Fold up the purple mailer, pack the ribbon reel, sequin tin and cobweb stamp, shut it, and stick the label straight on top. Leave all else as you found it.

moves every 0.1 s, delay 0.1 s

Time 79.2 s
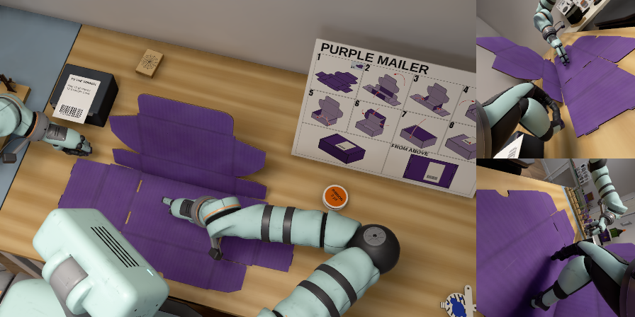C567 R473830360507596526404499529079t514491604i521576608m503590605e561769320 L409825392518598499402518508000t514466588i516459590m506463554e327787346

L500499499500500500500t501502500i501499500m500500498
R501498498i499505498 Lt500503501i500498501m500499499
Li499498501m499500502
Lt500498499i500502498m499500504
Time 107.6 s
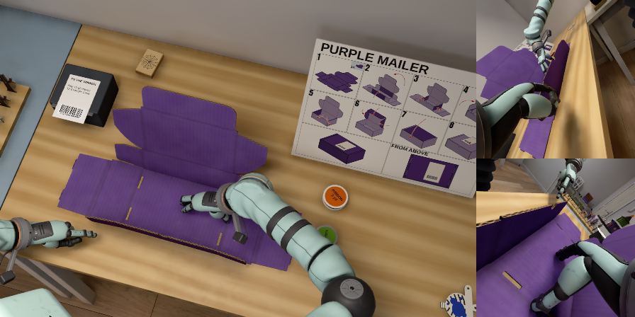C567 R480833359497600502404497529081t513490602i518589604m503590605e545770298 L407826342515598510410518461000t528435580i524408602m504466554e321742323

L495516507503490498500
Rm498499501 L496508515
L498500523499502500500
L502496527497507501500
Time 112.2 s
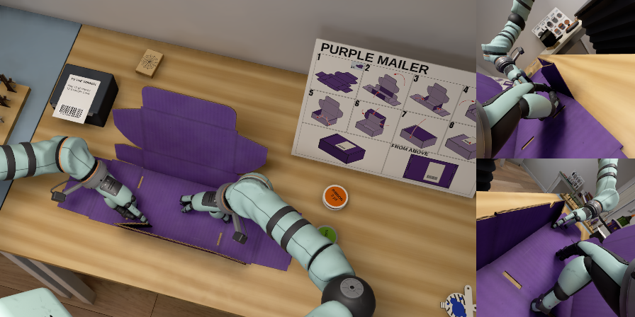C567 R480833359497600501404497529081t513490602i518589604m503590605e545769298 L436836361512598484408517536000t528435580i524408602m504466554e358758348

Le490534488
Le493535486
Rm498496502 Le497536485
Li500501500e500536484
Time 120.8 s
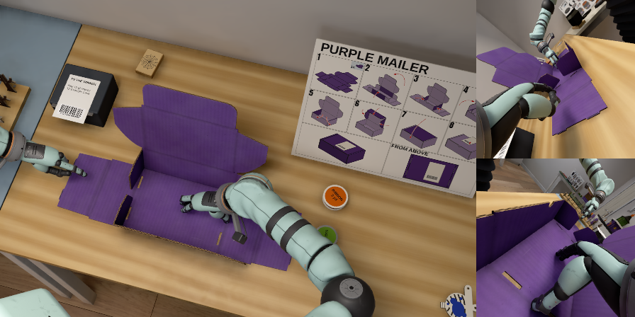C567 R479833359497600502404497529081t513491602i518589604m503590605e545769298 L398823382521598500402521501000t528435580i524408602m504466554e328772325

hold
Rt501503500m499495501
hold
hold
hold
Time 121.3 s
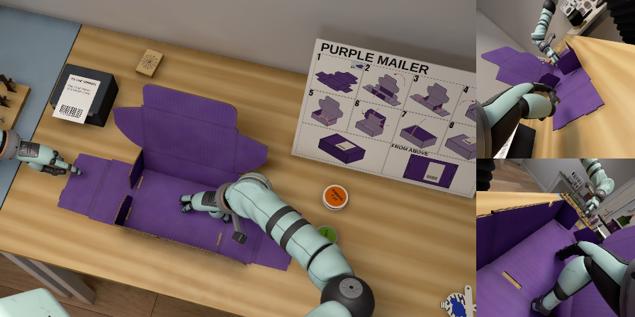C567 R479833359498600501404497529081t513491602i518589604m504590605e545769298 L397823382521598499402521500000t528435580i524408602m504466554e328772325

hold
Rm499495502
Rt501504501
hold
hold
Rm498495503
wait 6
Rm498495501
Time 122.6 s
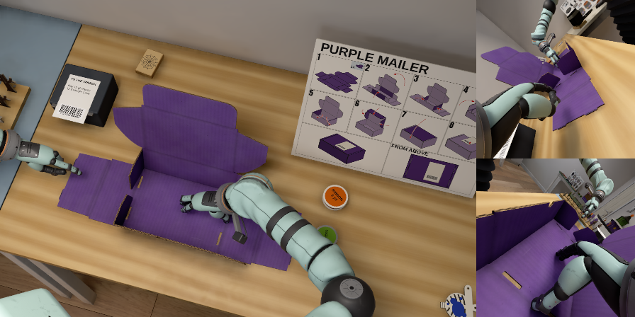C567 R480833359497600502404497529081t513491602i518589604m503590605e545769298 L397823382521598499402521500000t528435580i524408602m504466554e328772325

Rt501503500
hold
hold
Rt501503501
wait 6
Rm499496502
hold
hold
hold
Lt500501502
Lt499513513i497501501m500500502
Lt495536525i493502502m501499504
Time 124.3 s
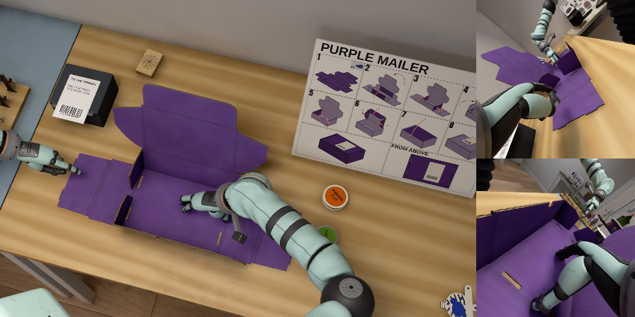C567 R479833359497600501404497529081t513491602i518589604m504590605e545769298 L397823382521598499402521500000t528435580i524408602m504466554e328772325

Lt491559524i491503502m501499506
Lt488562512
Lt489546501i495502501m500498505
Lt492525496
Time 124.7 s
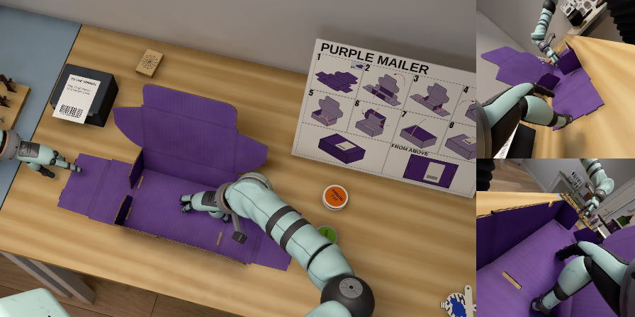C567 R479833359497600501404497529081t513491602i518589604m504590605e545769298 L397823382521598499402521500035t520485607i516410603m505465559e328772325

Lt496511497
Rt502502500
Rm498496502
hold
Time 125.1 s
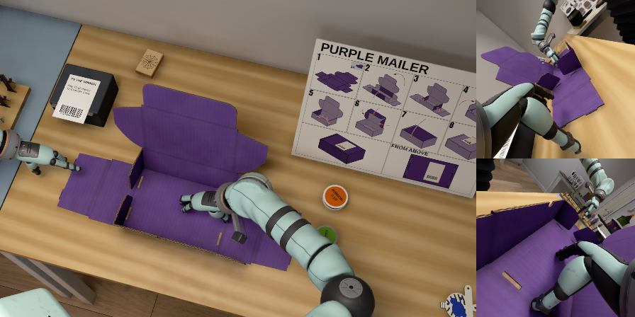C567 R479833359497600501404497529081t513491602i518589604m504590605e545769298 L397823382521598499402521500060t513510603i513412604m505464562e328772325

hold
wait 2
Le499490504
Le499482506
L501499500e500482507
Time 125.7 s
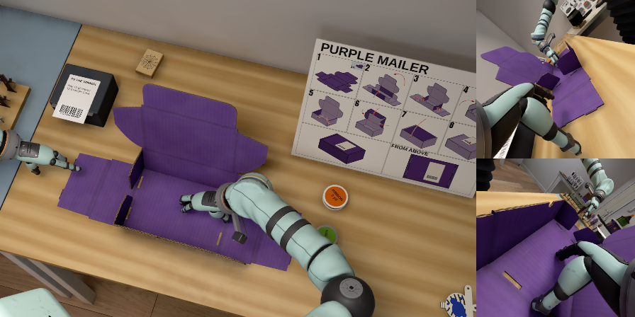C567 R479833359497600502404497529081t513491602i518589604m503590605e545769298 L397823382521598499402521501061t513511603i513412604m505464562e327770326

Le501482507
hold
hold
hold
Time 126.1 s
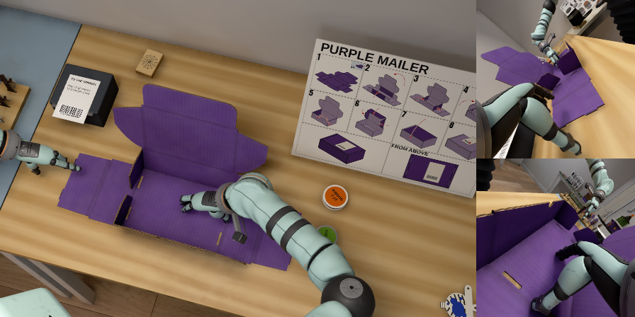C567 R479833359497600502404497529081t513491602i518589604m503590605e545769298 L397823382521598499402521500061t513511603i513412604m505464562e327763328

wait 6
Rm498497501
L501500500t500494502i500502501
L506507501500499501500t500490499i499507500
L512516501500498502500t500486494i499512494
L516520501500498503500t500487489i500512490
L516521502501498504500t500489488i500511487
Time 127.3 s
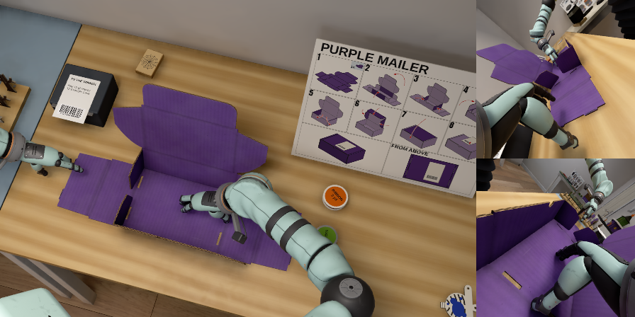C567 R479833359497600501404497529081t513491602i518589604m503590605e545769298 L400827382519598499402519499046t512501603i512420604m505464562e329765329

L510513501t500494499i501506499
L504503500t500501498i500499499
L501500500t500498498i500500499
Lt500490497i501511495m500500499
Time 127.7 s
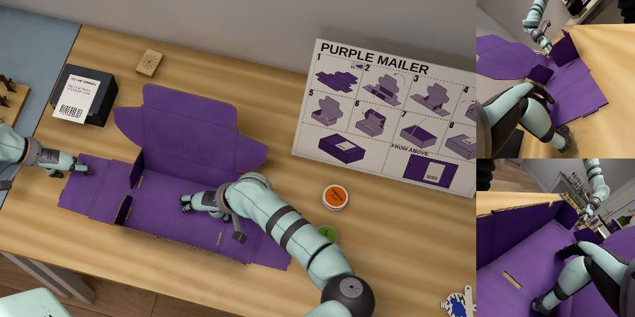C567 R479833359497600501404497529081t513491602i518589604m503590605e545769298 L404833383516599501401516497033t513492595i513429596m505464562e332768331

Rm499497502 Lt501479495i503521492m500500497
Lt500501498i500499498m500500501
Li499492500
Lm500500502
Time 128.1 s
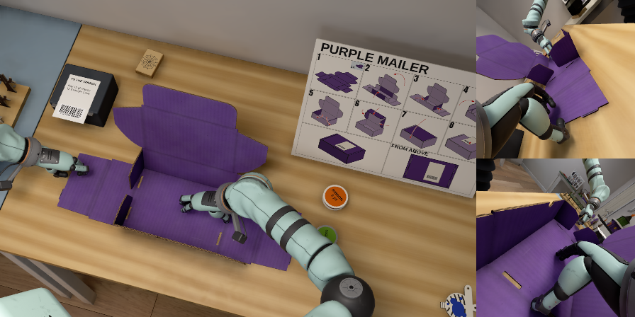C567 R479833359497600501404497529081t513491602i518589604m504590605e545769298 L404833383516599501401516498013t513479591i515443590m505464560e332768331

hold
Rm498497502
L501502500499500501500
L501506500499500502500
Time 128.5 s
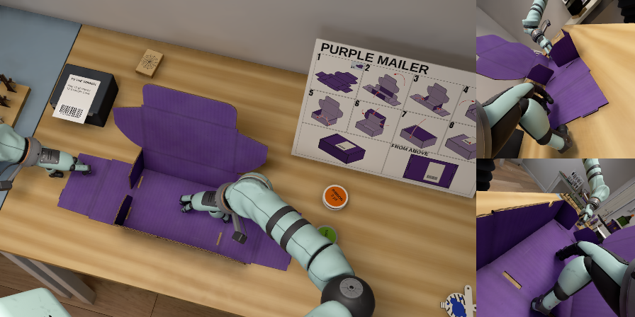C567 R479833359497600502404497529081t513491602i518589604m504590605e545769298 L404833383516599501401516498029t513490591i513432592m505464562e332768331

L502507500500500503500
L502507499
L504505499500500501500
L506502498
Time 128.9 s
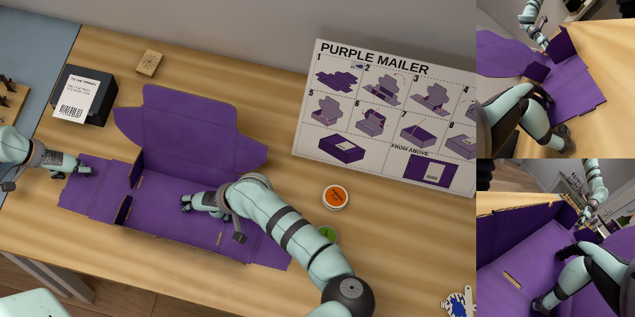C567 R480833359497600502404497529081t513491602i518589604m503590605e545769298 L404836382513599500401513497030t513490591i513432592m505464562e334769332

L508502497
L508502498
L506502498
Rm499497501 Lt501499500
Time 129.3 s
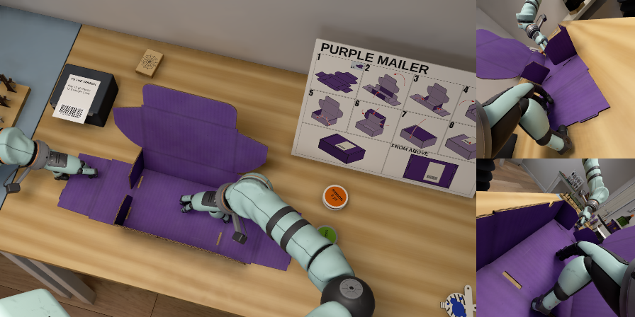C567 R479833359497600502404497529081t513491602i518589604m503590605e545770298 L407836382512599500401512497031t512491591i513432592m505464562e335769333

hold
hold
Rt503503500 Lt502498499
hold
Lt503497499
Rt503503501
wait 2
Lt503497499
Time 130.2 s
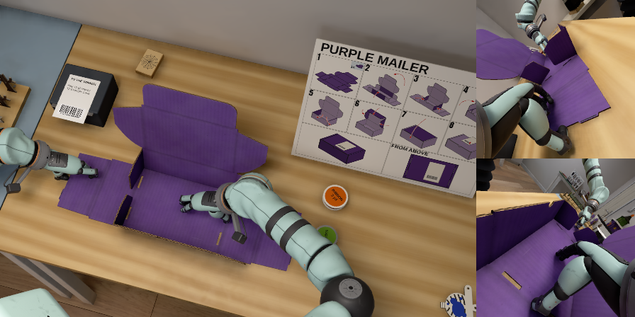C567 R479833359497600502404497529081t514491602i518589604m503589605e545770298 L407836382512599501401512498030t512490591i513432592m505464562e335769333

hold
Rt502504501
hold
Rt502503501m499498502 L505499498500500498500t504497499
L505496498500500495500
L505491498499499492500
Rt502503500 L505487498499499490500
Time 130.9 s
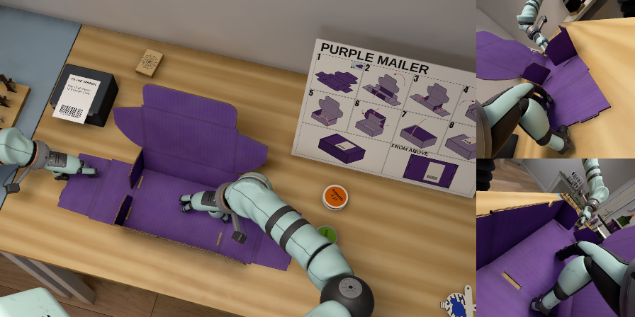C567 R479833359497600502404497529081t514491602i518589604m504589605e545769298 L407835382516599501401516498030t513491591i513432592m505464562e333770331

Rm498499502 L506485497500500489500
L507484497500500488500
Rm498500501 L509483496500500487500
L511483496500500487500t502496498
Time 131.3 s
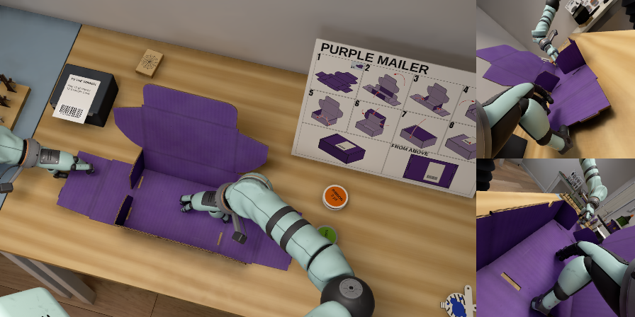C567 R479833359497600502404497529081t514492602i518589604m503588606e545770298 L407829382530595501405530498031t513491591i513432592m505464562e331772329

Rm498501501 L513484495500500488500
L516485495500499490500
L513488496499499493500
L505491498499500495500
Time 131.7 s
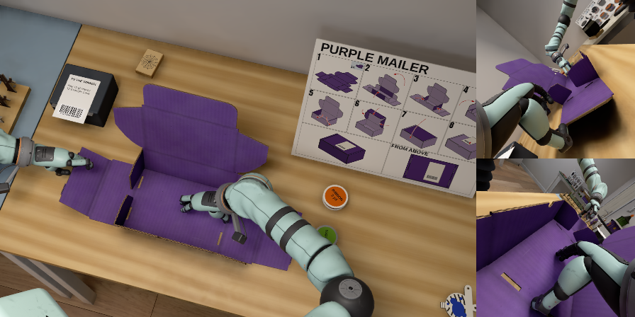C567 R479833359497600502404497529081t514492602i518589604m503589605e545770298 L412820380546589501411546498027t514488590i513432592m505464562e330774326

Rm499501501 L494502502500500500500
Rm499501501 L483516506500499505500t499502501
L483528506500500508500t498503501
L490534504500500509500
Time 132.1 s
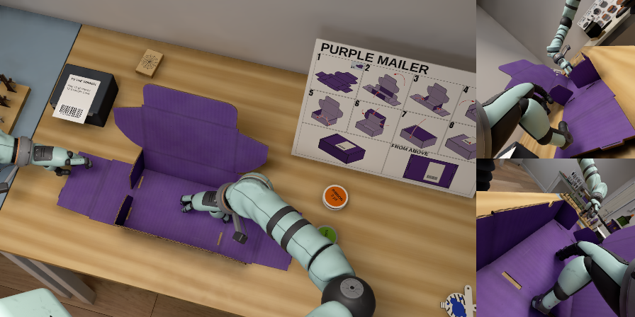C567 R480833359497600502404497529081t514493602i518589604m504590605e545769298 L409823381544590501410544497027t515487590i513432592m505464562e329774326

Rt501501500 L496525501500500507500
L499509500
Rm498501500
hold
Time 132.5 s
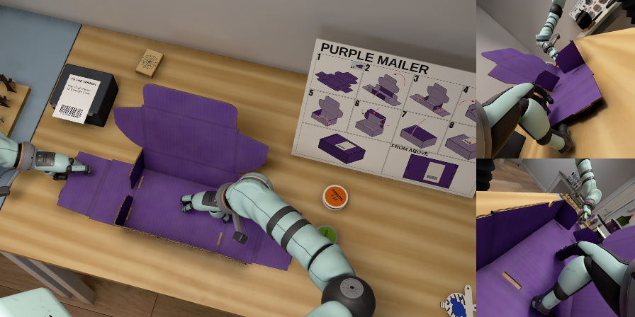C567 R480833359497600502404497529081t514493602i518589604m504589606e545769298 L406833382536593501407536498029t513489591i513432592m505464562e332776327

L500500500
hold
hold
hold
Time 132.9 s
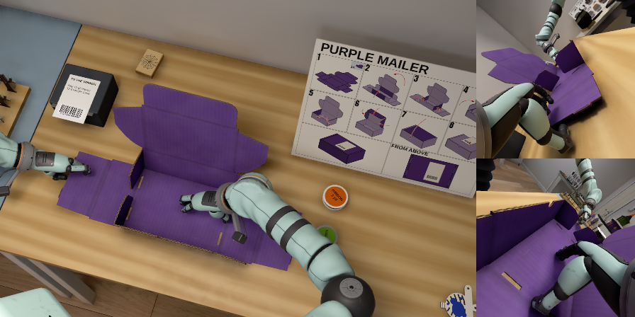C567 R480833359498600501404497529081t514492602i518589604m503589605e545769298 L405833382536593501407536498029t513489591i513432592m505464562e331776327

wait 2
Rm498501501
Rt500502501
L504498499500500499500
L513497497500500498500
Rm498502502 L518492495500500497500
L515483495500501496500
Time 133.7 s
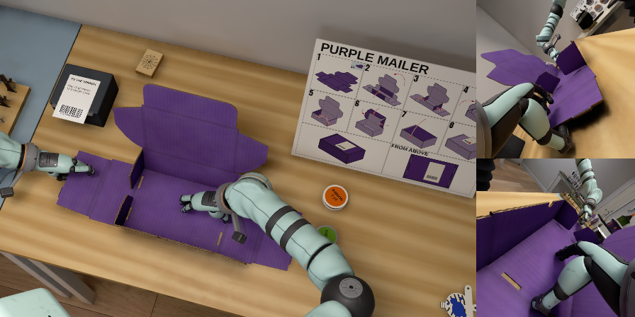C567 R479833359498600501404497529081t514492602i518589604m503589605e545769298 L410832381538592501408538498029t513490591i513432592m505464562e332776327

Rm499502501 L511475496501501496500
Rt500501500 L511471496501502497500
L514469495501503498500
L519469494502504499500
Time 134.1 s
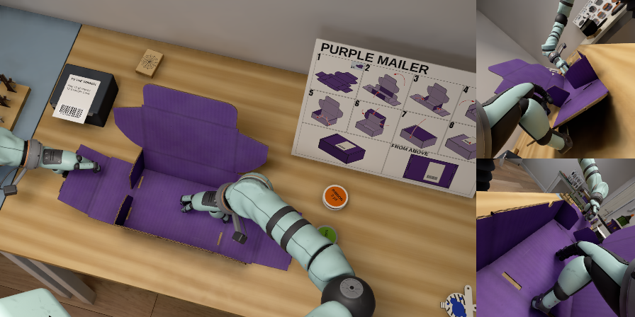C567 R480833359497600501404497529081t514492602i518589604m503589605e545769298 L416819379542591502409542501030t513490591i513432592m505464562e331772328

L524470492502505500500
Rm498503501 L529472490502505501500
L533476489502505502500
L536481488503505503500t500501500
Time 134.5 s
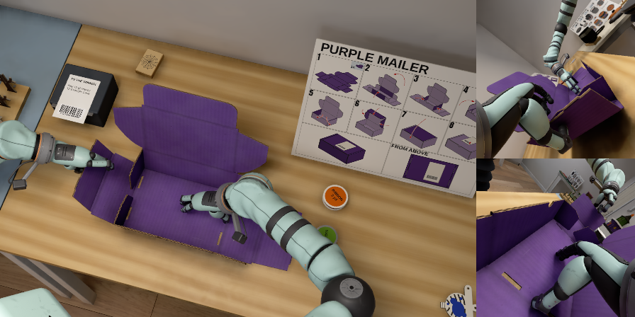C567 R480833359497600502404497529081t514493602i518589604m503589606e545769298 L428808375541591502409541510030t513490591i513432592m505464562e334766333

L537486488503505504500
L536493488503506506500
Rm499503500 L535499489503506506500
L532504490503505506500t500499500
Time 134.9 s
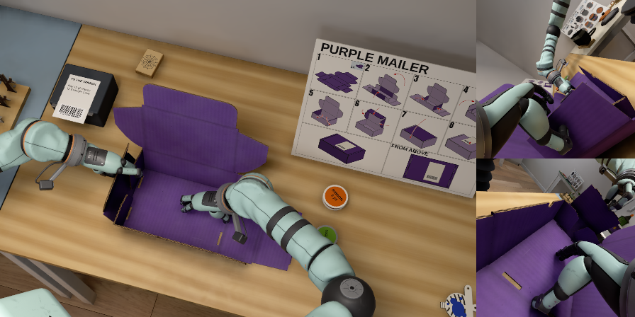C567 R480833359497600502404497529081t514493602i518589604m503590606e545769298 L444804369534594503407532519031t513491591i513432592m505464562e345762341

L527509491503504505500
L520516494502502504500
L512522497501500504500
L504524499500499504500
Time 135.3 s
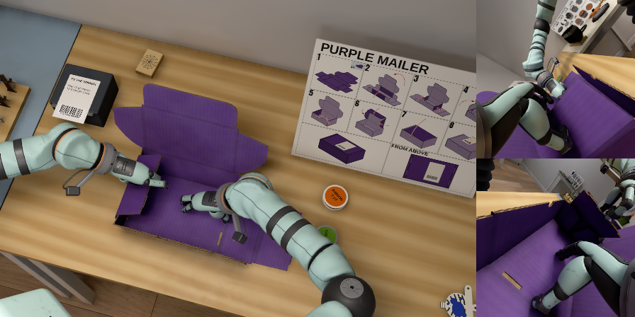C567 R480833359498600501404497529081t514493602i518589604m503590605e545769298 L453810366527596505406525524030t512490591i513432592m505464562e352762345

L500520500500499503500
L498511501500500502500t500501500
L495500502500500499500
L487488504498500495500t501502500
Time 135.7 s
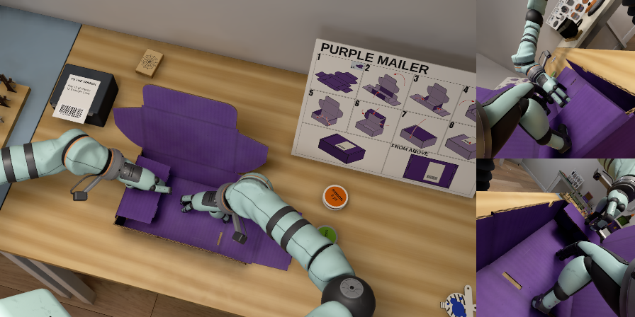C567 R480833359498600501404497529081t514493602i518589604m503590605e545769298 L452816366523597505405522523029t512489591i513432592m505464562e355763346

L478480507497501492500
Rt499501500 L472481508496502489500
Rm498502500 L468486509495503488500
L466491510495503489500
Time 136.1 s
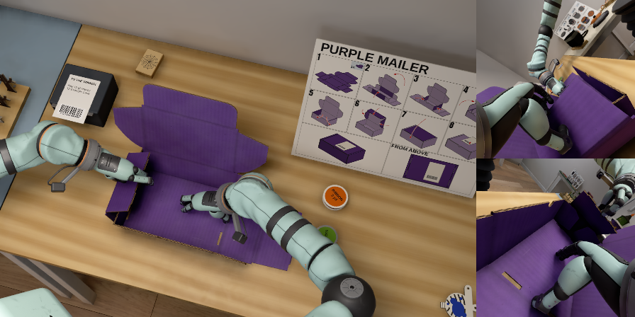C567 R480833359498600501404497529081t514493602i518589604m504590605e545769298 L443809369535594500409534524030t513490591i513432592m505464562e347764342

L464495510495503491500
L462498511496503494500
L462500510496502496500
L462500510496502498500
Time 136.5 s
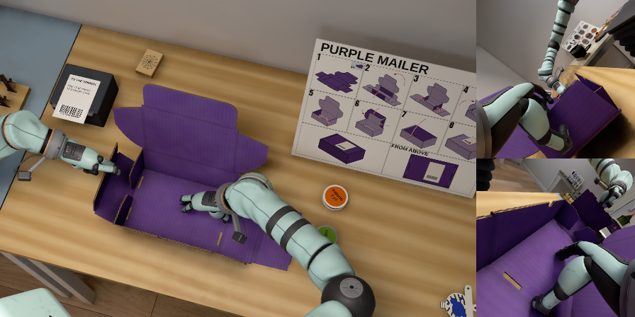C567 R480833359498600501404497529081t514493602i518589604m503590605e545769298 L427807373545589493415546525030t513490591i513432592m505464562e338768336

L461499511497502498500
L461500510497501498500
L463503510497501498500
L464508510497501497500
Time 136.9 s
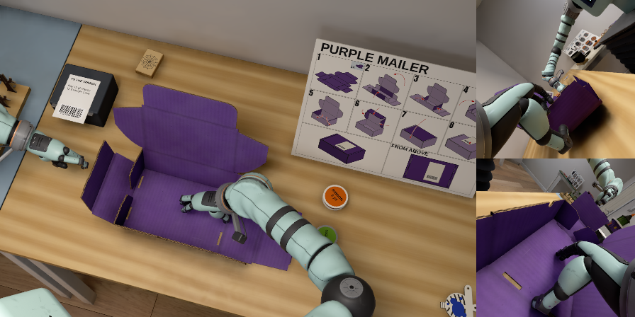C567 R480833359498600501404497529081t514493602i518589604m503590605e545769298 L410807377548587487417550525030t513490591i513432592m505464562e333767332

Rm499502501 L470510509498500497500
L485505505499500498500
L497501501
hold
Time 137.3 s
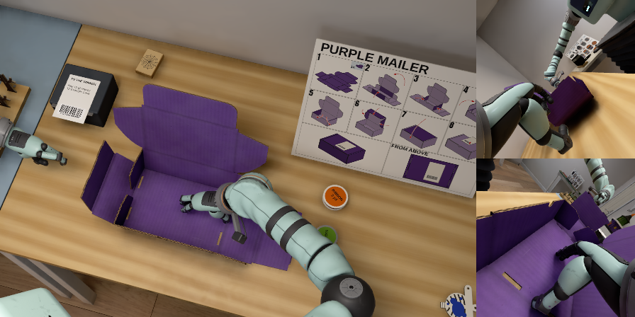C567 R480833359498600501404497529081t514492602i518589604m503590605e545769298 L400810380551584485419554524030t513490591i513432592m505464562e332768331

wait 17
Rt499501500
hold
Rm499503501
hold
hold
hold
hold
hold
hold
hold
hold
Rt498502500
hold
hold
hold
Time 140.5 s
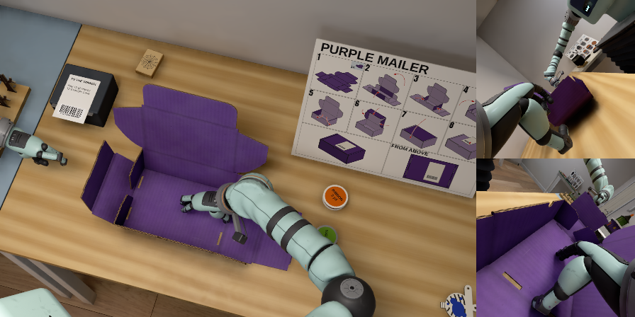C567 R480833359497600502405497529081t514493602i518589604m503590605e545769298 L401810380551585485419553524030t513490591i513432592m505464562e332768331

Lt500501503i500497504m500500504
Lt502506509i501491510m499498517
Rt498502501 Lt500513512i502484512m498481535
Lt498517510i503486509m498454538
Rm499502500 Lt500513505i504489503m499454526
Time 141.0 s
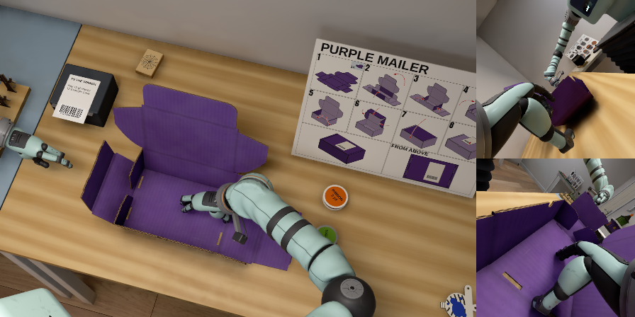C567 R480833359497600502405497530081t514493602i518589604m503590605e545769298 L401810380551585485419553524050t514499601i514418603m504456589e332768331

Lt500508500m500464508
Lt500503499m500483500
Lm500492499
Rt498501500
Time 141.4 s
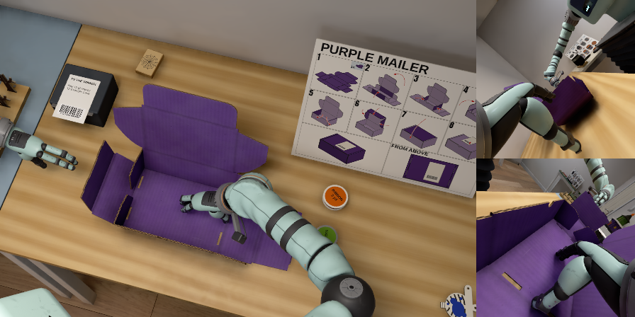C567 R480833359498600501405498530081t514493602i518589604m503590605e545769298 L400810380551585485419553524081t513510603i517412605m503412605e332768331

hold
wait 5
L502501500t500498501i501501500m500501500
Rm499503501 L512509497t500491501i500505501m500505500
L523515494
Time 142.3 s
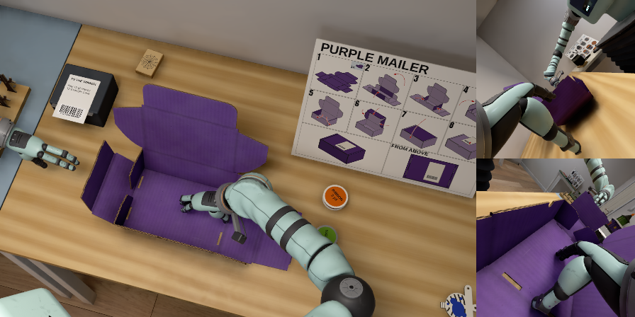C567 R480833359498600501405497530081t513493602i518589604m503590605e545769298 L401811379551585485419553524081t513510603i518414605m503411605e332768331

L525510493500498501500m500505500
L521501492500496501500m500505500
L514496490500490502500m500505500
L509495489500485502500t500499500i501495498m500501500
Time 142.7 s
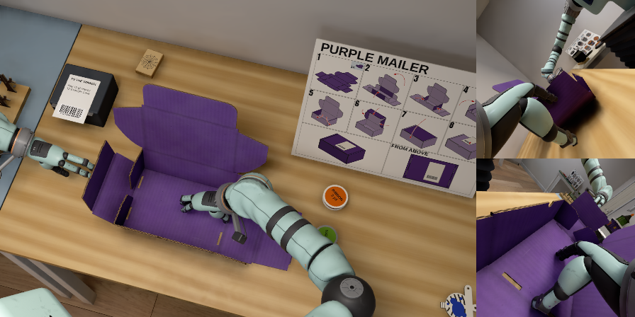C567 R480833359497600501405497530081t514493602i518589604m503590605e545769298 L411815376550585487417552520070t513501604i517420607m503418605e334771331

L507494489501483502500t500494501i501496499m500501500
L507495489500482503500t500489501i500501500m500502500
L507495489500482503500t500485501i500504501m500504500
L507496489500482502500t500489500m500504500
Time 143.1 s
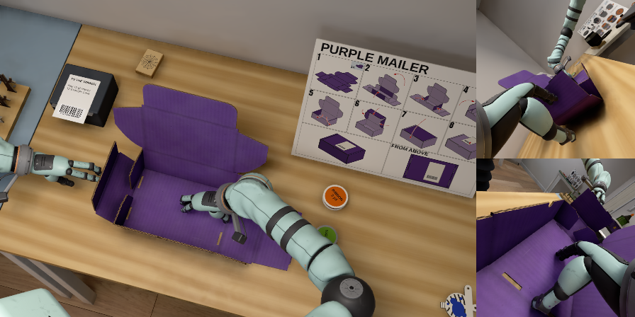C567 R480833359497600501405497530081t513493602i518589604m503590605e545769298 L415813371548588501412548497061t513494605i517422607m503420605e325768324

L507497489500482502500t500509499i501496497m500499500
L508497490499483503500i501494496m500498500
Rm500503500 L508496491499486502500i501494495
L508496493500489501500i500495496
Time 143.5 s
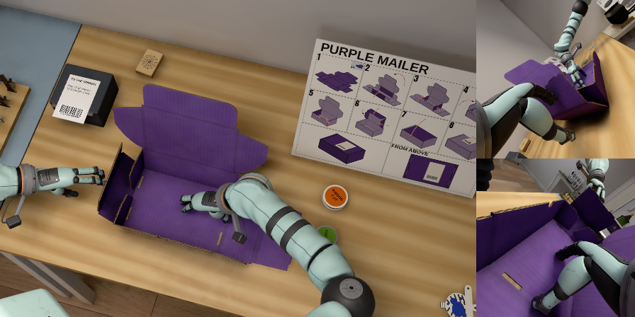C567 R480833359497600501405497530081t513493602i518589604m503590605e545769298 L418812367542590512414544473064t513498605i518421605m503421605e321758322

L507496494499489501500t500502500
L507496493498487501500i500498499e521458519
L507496492499484502500i500499501e520469516
L508497491499482504500
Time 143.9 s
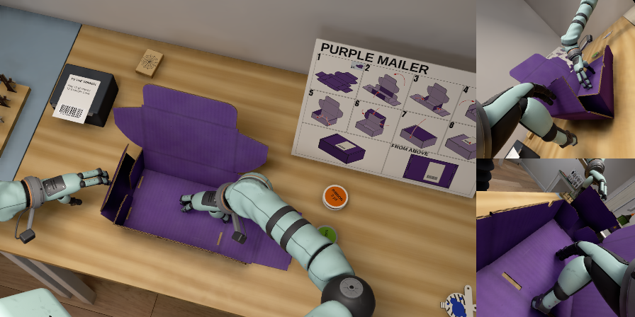C567 R480833359498600501405497530081t514493602i518589604m504590605e545769298 L421810364539590519421544456069t513501604i518418602m503420605e328739330

L510497490498482504500i500501502
L511498490498483504500
Rm499503500 L512499490499483503500i500502502
L513501491499482503500
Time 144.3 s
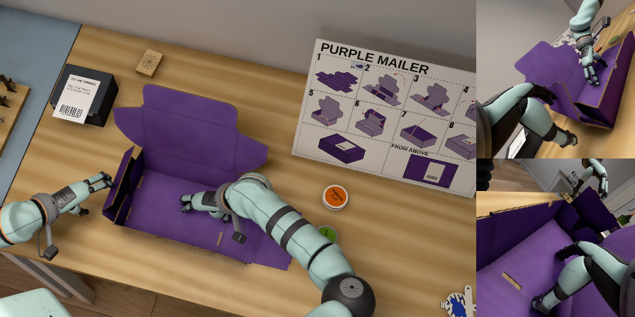C567 R480833359498600501405497530081t514493602i518589604m504590605e545769298 L425809360529592526434539435069t513501604i518418604m503420605e337733336

L514503492499482502500
Rm499503501 L516504492499482501500i501502501e536518521
L516506493498482501500e539520519
L516507493498482501500e538524516
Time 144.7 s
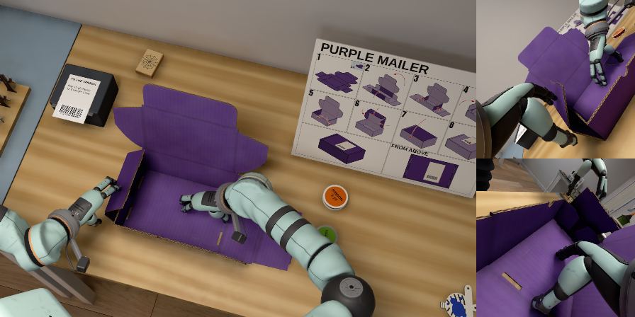C567 R480833359498600501405498530081t514493602i518589604m504590605e545769298 L430810356518593531454536419069t513501604i518419606m503420605e350738345

L516507494499483501500i500502500e536526513
Rt498501500 L513509496499488501500
L509512498499494500500
L505510500499497500500i500502500e505518501
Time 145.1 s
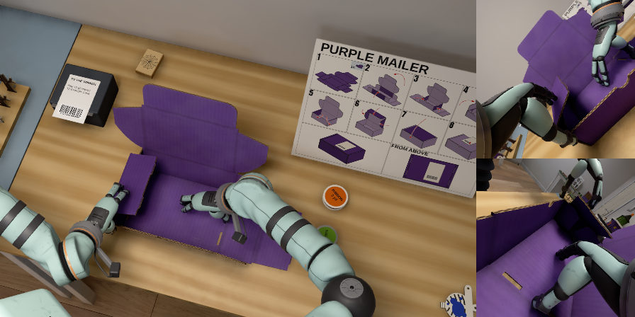C567 R480833359498600501405497530081t513493602i518589604m503590605e545769298 L436814354510594533472534410068t513501604i518420606m503420605e364748350

hold
hold
hold
hold
Rm499502500
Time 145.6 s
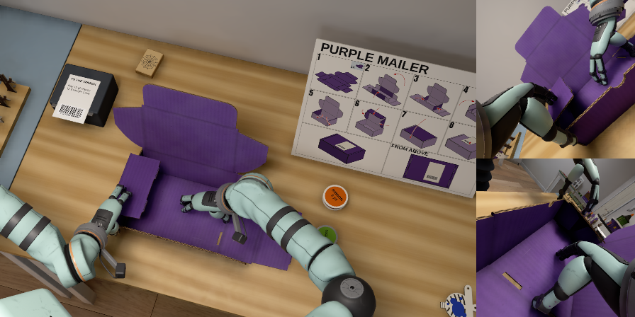C567 R480833359498600501405497530081t513493602i518589604m503590605e545769298 L436816354509594533474534410068t513501604i518420605m503420605e366752350

hold
hold
L500500500500500500500
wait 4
Li500502500
hold
Rm499501501
hold
hold
